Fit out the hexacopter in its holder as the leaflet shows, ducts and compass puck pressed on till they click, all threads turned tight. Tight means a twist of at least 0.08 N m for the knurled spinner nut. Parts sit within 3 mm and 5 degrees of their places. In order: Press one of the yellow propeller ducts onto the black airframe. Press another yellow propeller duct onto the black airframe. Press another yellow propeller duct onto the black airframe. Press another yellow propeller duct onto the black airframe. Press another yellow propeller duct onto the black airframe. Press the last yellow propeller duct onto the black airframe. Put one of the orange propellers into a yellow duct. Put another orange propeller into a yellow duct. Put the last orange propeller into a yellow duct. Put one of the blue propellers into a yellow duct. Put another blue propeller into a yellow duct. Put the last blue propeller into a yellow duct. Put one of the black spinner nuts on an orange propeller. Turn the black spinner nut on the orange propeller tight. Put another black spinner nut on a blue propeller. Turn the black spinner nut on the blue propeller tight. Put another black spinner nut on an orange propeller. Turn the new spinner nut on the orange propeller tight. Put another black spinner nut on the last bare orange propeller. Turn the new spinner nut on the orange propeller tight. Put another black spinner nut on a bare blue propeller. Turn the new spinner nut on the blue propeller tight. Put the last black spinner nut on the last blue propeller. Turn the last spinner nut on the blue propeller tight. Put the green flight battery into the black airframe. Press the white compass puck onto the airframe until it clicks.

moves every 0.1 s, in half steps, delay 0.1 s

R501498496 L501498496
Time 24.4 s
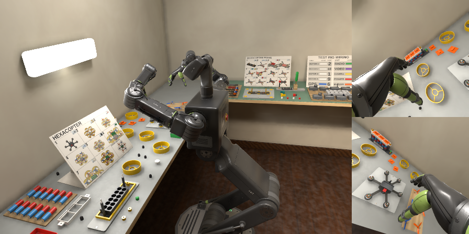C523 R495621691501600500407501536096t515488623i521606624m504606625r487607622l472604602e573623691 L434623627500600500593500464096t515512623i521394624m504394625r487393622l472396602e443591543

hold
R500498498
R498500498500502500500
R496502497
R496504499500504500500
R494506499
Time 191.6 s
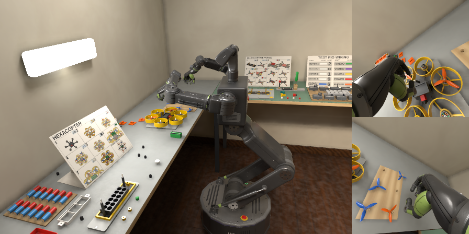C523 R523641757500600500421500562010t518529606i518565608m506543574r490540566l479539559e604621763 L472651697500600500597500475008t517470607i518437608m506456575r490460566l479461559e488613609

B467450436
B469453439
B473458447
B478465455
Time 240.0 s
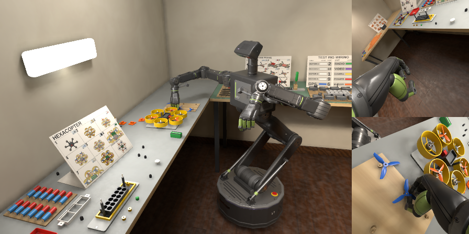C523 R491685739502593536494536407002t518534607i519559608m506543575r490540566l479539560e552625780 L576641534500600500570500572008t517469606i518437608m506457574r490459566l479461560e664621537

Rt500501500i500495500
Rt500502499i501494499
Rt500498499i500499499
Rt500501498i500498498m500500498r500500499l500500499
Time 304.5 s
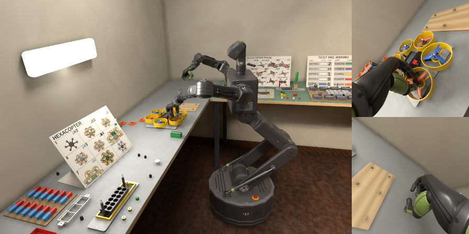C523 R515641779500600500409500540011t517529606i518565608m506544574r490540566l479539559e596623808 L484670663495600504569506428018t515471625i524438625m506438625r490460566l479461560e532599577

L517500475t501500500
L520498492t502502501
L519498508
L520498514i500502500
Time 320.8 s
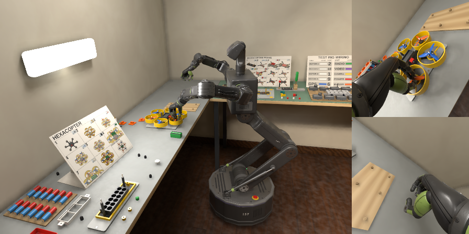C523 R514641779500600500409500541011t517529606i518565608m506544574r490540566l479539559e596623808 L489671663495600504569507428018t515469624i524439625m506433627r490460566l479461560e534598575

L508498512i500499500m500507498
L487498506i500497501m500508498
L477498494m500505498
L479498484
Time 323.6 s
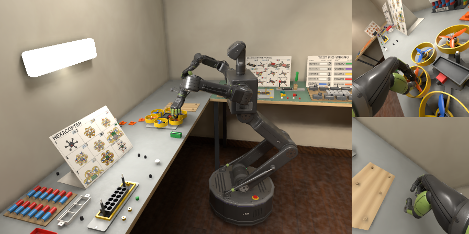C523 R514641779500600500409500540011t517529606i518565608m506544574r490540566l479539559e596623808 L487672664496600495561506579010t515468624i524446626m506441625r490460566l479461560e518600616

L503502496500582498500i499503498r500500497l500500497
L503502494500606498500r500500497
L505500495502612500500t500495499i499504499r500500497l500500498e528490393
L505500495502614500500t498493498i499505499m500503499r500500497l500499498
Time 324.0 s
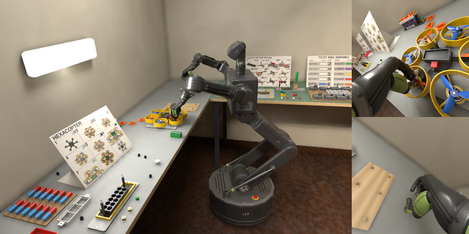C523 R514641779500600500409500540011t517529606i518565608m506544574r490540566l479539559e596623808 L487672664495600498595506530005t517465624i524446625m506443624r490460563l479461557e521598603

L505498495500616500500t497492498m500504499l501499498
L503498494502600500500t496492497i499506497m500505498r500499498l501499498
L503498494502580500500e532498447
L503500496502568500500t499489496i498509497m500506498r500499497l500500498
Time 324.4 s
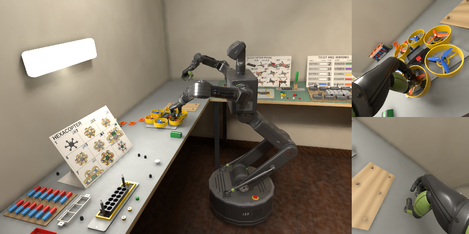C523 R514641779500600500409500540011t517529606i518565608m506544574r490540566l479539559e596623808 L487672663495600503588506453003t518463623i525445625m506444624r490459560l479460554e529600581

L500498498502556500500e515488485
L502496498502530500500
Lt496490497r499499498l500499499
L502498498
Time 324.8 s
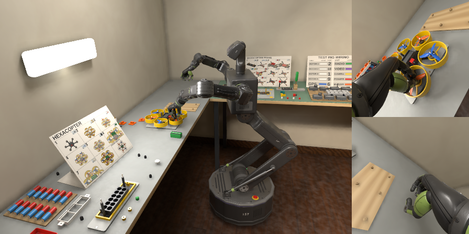C523 R514641779500600500409500541011t517529606i518565608m506544574r490540566l479539559e596623808 L487672663495600505568507427002t520462623i525446626m506445625r490459557l479460552e533598577

hold
hold
hold
L502498498500496498500t497494498i498504498m500503498
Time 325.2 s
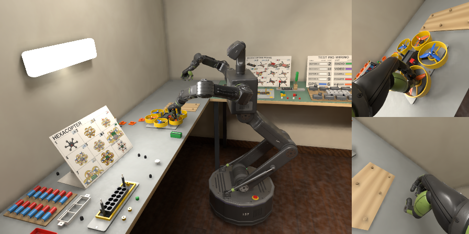C523 R514641779500600500409500541011t517529606i518565608m506544574r490540566l479539559e596623808 L487672663495600505568507427002t520463623i525446626m506445625r490458556l478459552e533598577

L503498496500488498500t499499500i500501500m500501500
L502498498498462498500t500502500i500498500m500498500e490510508
L502498500498436500500t500504500i500497500m500496500
L502496500500418500500t500505500i500496500m500495500
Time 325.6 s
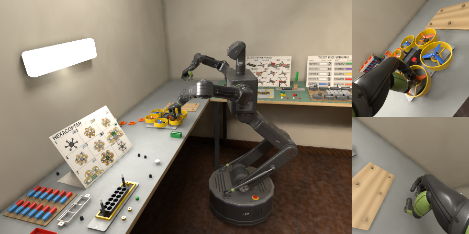C523 R514641779500600500409500540011t517529606i518565608m506544574r490540566l479539559e596623808 L487672663496600503581505441005t521464624i525444626m506444625r490458556l478459552e532599577

L502496502500400500500t500502500i500497500m500497500
L499498504500386502500t500499500i500499499e457482608
L497498504500382502500t498500500i499496499m500498500r500501504l500501502
L498498502498382502500t497501500l500500503
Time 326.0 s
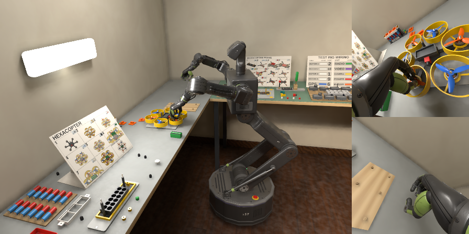C523 R514641779500600500409500541011t517529606i518565608m506544574r490540566l479539559e596623808 L487672664495600500599505513011t520466624i525440626m506440625r490458556l478459552e524597593

L498498500498382502500t496502500i499498500l500501503
L500496500498396502500r500500502
L502496500498442502500r500500502l500500502
L502498498500482502500t499501501r500500502l500500502
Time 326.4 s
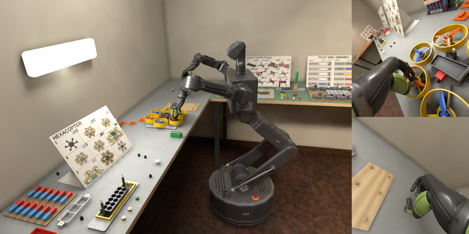C523 R514641780500600500409500541011t517529606i518565608m506544574r490540566l479539559e596623808 L487672665497600495560506580015t516468624i524438625m506438625r490459561l478460555e518600616

L503498496t499501501m501500500r500500502
L503498496500500500500r500500502l500500502
Lr500500502
Lr500500502l501500501
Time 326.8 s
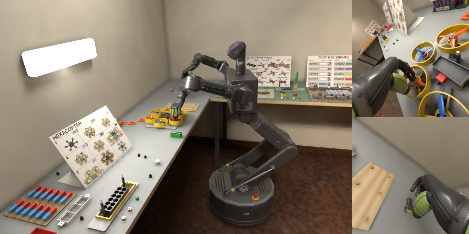C523 R514641779500600500409500540011t517529606i518565608m506544574r490540566l479539559e596623808 L487672664496600495559506581016t516469625i524438625m507438625r490459563l478460558e518600616

Lt499494500i500505500m500504500r500501502l501501502
L502496498
L502496498500502500500t500494500i500505500m500505500
L502496498500504500500t500499500i500505500m499500500
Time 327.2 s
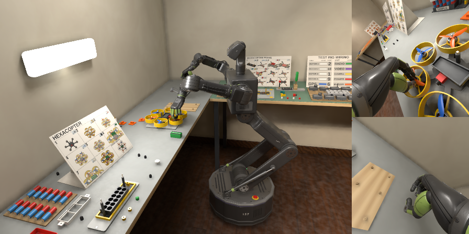C523 R514641779500600500409500540011t517529606i518565608m506544574r490540566l479539559e596623808 L487672664496600495559506581009t515465625i524442625m507440625r490460566l478461560e518600617

L503496496500518500500i500505500
L503498496500558500500i500506499
L503498494502592500500t500494498i499502499m500503499e517480422
L503498493502608500500t501489496i499502498m500505498r500499498l501500498
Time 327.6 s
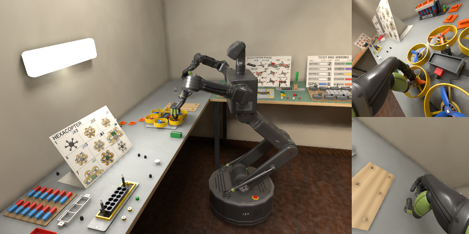C523 R514641780500600500409500540011t517529606i518565608m506544574r490540566l479539559e596623808 L487672664495600496580506559007t515465625i524447626m506440625r490460566l478461560e519599612

L505498493500614500500t501484495i498505498m500507497r500500497
L503498494500616500500t500485495i498507497m500507497r500500497l501500497e539504387
L501496494502610500500t498487496r500500497
L501496494502590500500t495489496i498508497r500500497l501500497
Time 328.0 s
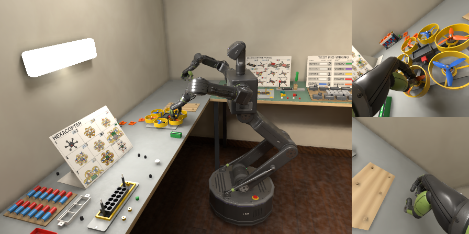C523 R514641779500600500409500540011t517529606i518565608m506544574r490540566l479539559e596623808 L488672664494600501597506478001t520460624i524446625m506442625r490460563l479461557e526598589

L501498496502574500500t493489496r500500497e526498458
L501498496500566498500
L501496496502546500500t491491497i499506498m500505498r500499497l500500498
L499496496t492491496m500506498l500500498
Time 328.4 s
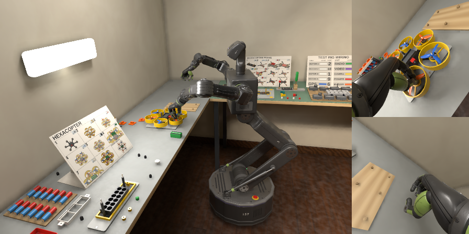C523 R514641780500600500409500541011t517529606i518565608m506544574r490540566l479539559e596623808 L488672664496600504572505430000t520459624i523448625m506442625r490460560l479461554e532598578

Lt492490496i499503499m500508497r500499498
Li499501499r500499498l500499498
Lt492491496l500499499
L495498495t497496499i500501500m500504499r499500500
L493498493500494500500t500501500i501500500m500499500r500501501l500501501
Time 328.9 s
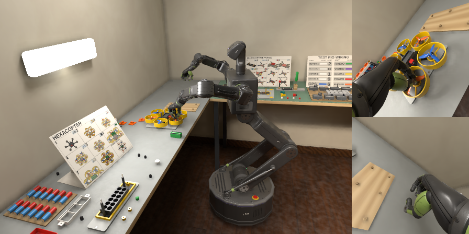C523 R514641779500600500409500540011t517529606i518565608m506544574r490540566l479539559e596623808 L488672664496600505568507427000t519460624i523449624m506441625r490459557l479460552e533598577

L498498491498472500500t500502500i500498500m500497500
L499498494498442498500t499504500i500496500m500495500
L497496495500424500500t498507500i500492500m500495499r500500503l501500502
L496496497500408502500t497506500i500491500r500500504l501500503
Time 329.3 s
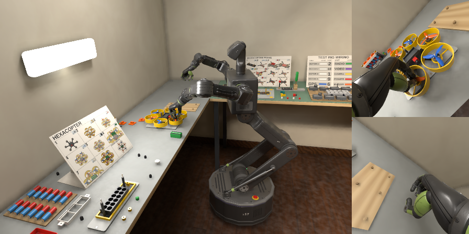C523 R514641779500600500409500541011t517529606i518565608m506544574r490540566l479539559e596623808 L488672663495600503589505456010t519464624i524443625m506436625r491460558l479461553e530598581

L498498500500392502500t497504500i499492500m501501500r500501504l501501503
L501500504500386500500i499495500r499499504l500501503
L503500505500384500500i500500501r499499504e465494624
L502500502498384500500m500501500l500500502
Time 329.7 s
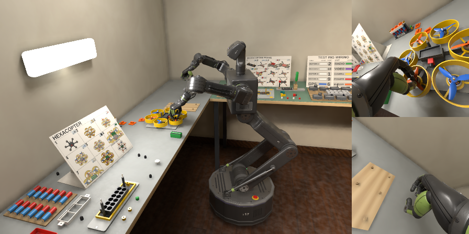C523 R514641779500600500409500540011t517529606i518565608m506544574r490540566l479539559e596623808 L487672663495600499596505526017t516468624i523435625m506437625r490460563l479462557e524597596

L502500502498386500500m500501500r500500502
L504500503498422500500t499500500l500500501
L504500501498470500500i500501500l500499501
hold
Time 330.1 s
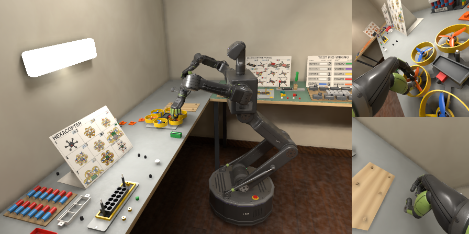C523 R514641780500600500409500541011t517529606i518565608m506544574r490540566l479539559e596623808 L487672664496600495559506581016t515468624i524437626m506438625r490460566l478462559e519599616

hold
Lt500501501
Lt500501500
hold
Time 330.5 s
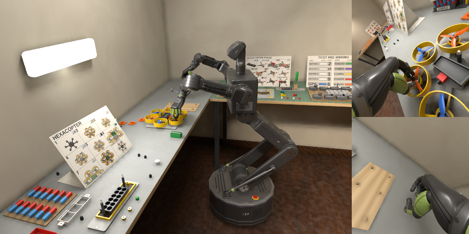C523 R514641779500600500409500540011t517529606i518565608m506544574r490540566l479539559e596623808 L488672664496600495558506581016t515469625i524438626m506438625r490459566l478461559e519599617

hold
L500498498t501496500i500505500m500504500
L500498498502502500500i500506500m500505500
L500500498502504500500t500495500i500506500m500505500
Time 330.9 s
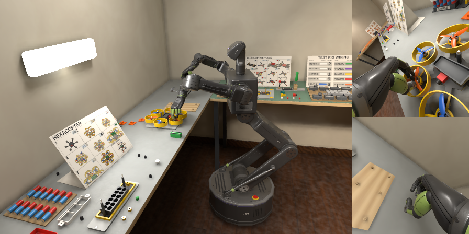C523 R514641779500600500409500540011t517529606i518565608m506544574r490540566l479539559e596623808 L487672664496600495559506581013t515468624i524440626m506440625r490459566l478461559e519599617

L500500498500512500500t500499500i500502499m500501500
L502500498500548500500t501496498i499504498m500502498
L503500496500588500500t501491497i499506498m499505498r500500497l501500498
L503500494500608500500t502487496i498507498m499506497
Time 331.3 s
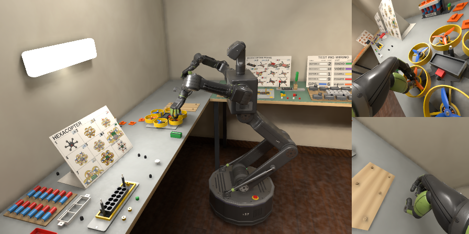C523 R514641780500600500409500540011t517529606i518565608m506544574r490540566l479539559e596623808 L487672664495600497584506555006t515464623i524444625m506443625r490459565l479461559e520597608

L501498494502614500500t501489496r500500497l501499497
L501498494502616498500t499488496i498508497r500500497e538504385
L501498494500612500500t496489496m501503499l501500498
L499496496502592500500t494490497r500500497l500500498
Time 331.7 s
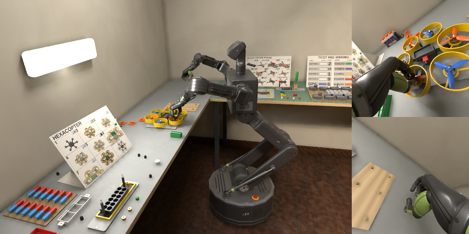C523 R514641779500600500409500540011t517529606i518565608m506544574r490540566l479539559e596623808 L487672663495600501598505482003t520462623i523443626m505445624r490459562l479460556e526597590

L499498496502576500500t493490497l500500498e529498453
L500498498500568500500m500501499r500499497l500500498
L500496498502552500500
L500496498502526500500i498511496m500499500r500499498l500499498
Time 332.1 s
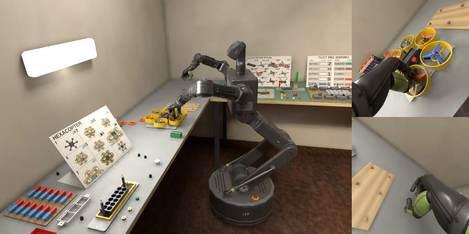C523 R514641779500600500409500541011t517529606i518565608m506544574r490540566l479539559e596623808 L487672663496600504573505432004t518463624i524441626m506446623r490459559l479460553e532597578

hold
Lt500489496i498512496m500500501r500499498
hold
hold
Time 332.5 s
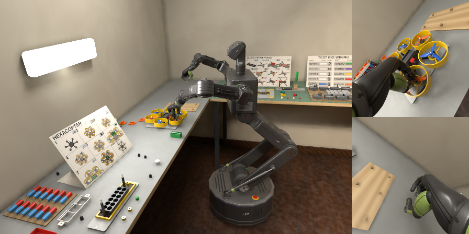C523 R514641779500600500409500540011t517529606i518565608m506544574r490540566l479539559e596623808 L487672663496600504569506428003t513462624i524442626m506447624r490458556l478459551e533597577

L500496498500498500500t500490497i498510497r500499500
L500498498500490500500t500496499i499504499
L502498498500464500500t500501500i500499500m500499500r500501500e492518500
L504496499500440500500t500503500i500497500m500497500r500501500e480538508
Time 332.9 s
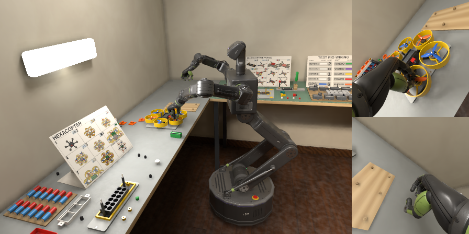C523 R514641779500600500409500540011t517529606i518565608m506544574r490540566l479539559e596623808 L487672663496600504574506433004t513463624i524441626m506447624r490457556l478459551e533597577

L502496498500424502500t500504500i500496500m500495500
L502496500500406502500
L504498503498390500500
L503500505498384500500t501501500i500498499m500498500r500500502l500501502
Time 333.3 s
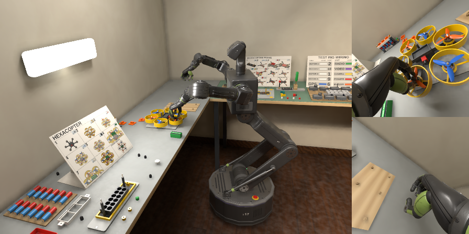C523 R514641779500600500409500541011t517529606i518565608m506544574r490540566l479539559e596623808 L487671663494600502599506489012t513467624i524437626m506442624r490458556l478459551e527601584

L501502504498382502500i500500499m500497501r500500504l500501503e466488628
L502502502498384502500t502501500r500501503
L502500500498394500500
L502502500498438500500r500500502l500500502
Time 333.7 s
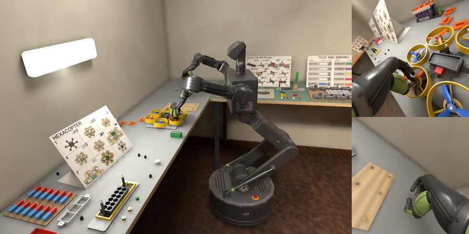C523 R514641780500600500409500541011t517529606i518565608m506544574r490540566l479539559e596623808 L487672664495600497572506569014t513467624i524437625m506439625r490459560l478460554e519600609

L502500498498480500500t502501501r500500503
Lr500500502
Lt501502501r500500502l501500501
Lt500496500i500505500m501504500r500501504l501501504
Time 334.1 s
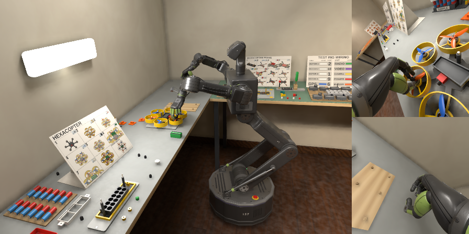C523 R514641779500600500409500540011t517529606i518565608m506544574r490540566l479539559e596623808 L487672664496600495558506581015t515468624i524437625m506439625r490459563l478460556e518602616

Lt500495500
L502502498500502500500t500495500i499505500m500504500
L502502498500504500500t500495500i499506500m500499500
L503502496500516500500t500499500i500501500m500501500
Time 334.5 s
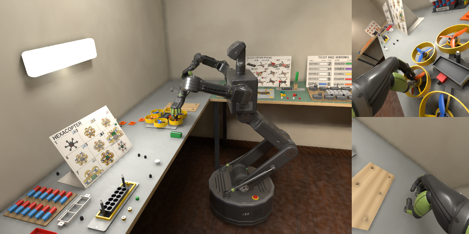C523 R514641779500600500409500540011t517529606i518565608m506544574r490540566l479539559e596623808 L487672664496600495559506580008t515464625i524442626m506441626r491460566l479461560e518602616

L503502494500554500500t500494498i499503498m500504498r500500499l500500499e509482461
L503502494500590500500t501489496i499505497m499508497r500500497l500500497
L503502493500610500500t501486495i499506498m499508497l501500497
L501502492500616500500t499487495i499506498r500500497
